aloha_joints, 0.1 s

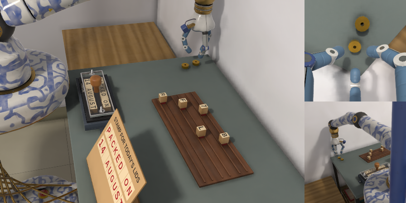R joints -4 69 22 41 -21 73 -72, 688 128 858, -1 1 -100, -2 100 1, 41, tips 0 -28 146, 25 14 146, -24 14 146. Torso joints 527. Base. Camera 211 -929 1499, 23 76 -61, 96 -27 3
[-0.069, 1.207, 0.384, 0.718, -0.367, 1.272, -1.261, 0.29, 0.000, -0.028, 0.146, 0.025, 0.014, 0.146, -0.024, 0.014, 0.146, 0.527, 0.000, 0.000, 0.000]

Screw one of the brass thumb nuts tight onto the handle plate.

[-0.068, 1.218, 0.381, 0.731, -0.369, 1.249, -1.258, 0.29, 0.000, -0.028, 0.146, 0.025, 0.015, 0.146, -0.025, 0.014, 0.146, 0.527, 0.000, 0.000, 0.000]
